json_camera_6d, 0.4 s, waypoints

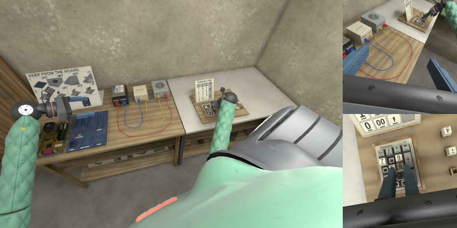R 310 -57 1030, -13 14 98, 97 -18 16, 15. L -400 -38 681, 74 -14 66, 58 64 -51, 110. Base. Camera 839, 0 -64 -77
{"right": {"position": [0.310, -0.057, 1.030], "rotation": [-0.200, -0.974, 0.111, 0.971, -0.182, 0.156], "gripper": 0.015}, "left": {"position": [-0.400, -0.038, 0.681], "rotation": [0.348, -0.759, -0.551, 0.578, 0.636, -0.512], "gripper": 0.110}, "base": [0.000, 0.000, 0.000]}

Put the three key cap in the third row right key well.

{"right": {"position": [0.310, -0.045, 1.045], "rotation": [-0.201, -0.973, 0.110, 0.971, -0.183, 0.154], "gripper": 0.030}, "left": {"position": [-0.400, -0.038, 0.681], "rotation": [0.347, -0.758, -0.552, 0.578, 0.636, -0.511], "gripper": 0.110}, "base": [0.000, 0.001, 0.000]}
